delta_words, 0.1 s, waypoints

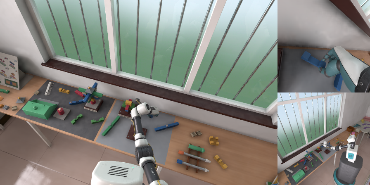R 148 1183 750, 0 100 0, 81 0 58, 9, tips 15 29 124, 16 62 125, 6 44 64, -10 41 57, -22 41 52. Base. Camera 1228, 3 77 64, 100 -4 0

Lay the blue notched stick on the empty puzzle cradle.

R left 9 up 21 near 22 ccw 12 close 9t501512496i502487496m500501499r500501499l500500500 B500500500
